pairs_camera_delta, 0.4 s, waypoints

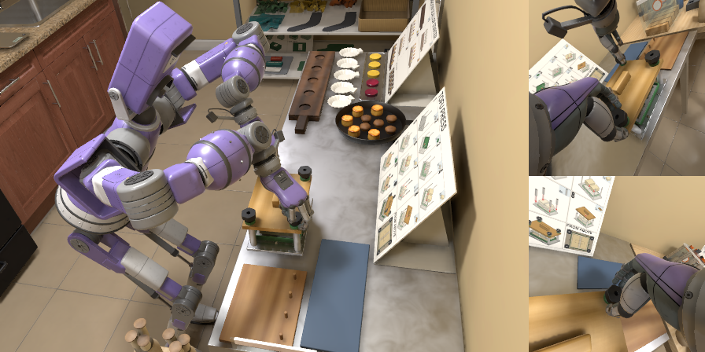R 74 100 1111, 11 76 64, 68 42 -60, 43, tips 15 18 124, 24 76 126, 6 76 126, -10 40 66. L -5 -23 1266, 10 76 64, -68 -42 60, 43, tips 15 -18 124, 24 -76 126, 6 -76 125, -10 -40 66. Base. Camera 936, -10 -75 -65

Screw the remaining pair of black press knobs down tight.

R: position x=+0 y=+0 z=-1 rotation rx=-0.4 ry=-3.0 rz=-2.6 grip=-10 thumb thumb_x=+0 thumb_y=+5 thumb_z=+0 index index_x=+0 index_y=-6 index_z=+0 middle middle_x=+0 middle_y=-5 middle_z=+0 ring ring_x=+0 ring_y=+0 ring_z=+0 | L: position x=+1 y=+0 z=+0 rotation rx=-0.2 ry=-1.9 rz=-1.7 grip=-11 thumb thumb_x=+0 thumb_y=-4 thumb_z=+0 index index_x=+0 index_y=+6 index_z=+0 middle middle_x=+0 middle_y=+5 middle_z=+0 ring ring_x=+0 ring_y=+0 ring_z=+0 | base forward=+0 left=+0 turn_left=+0.0
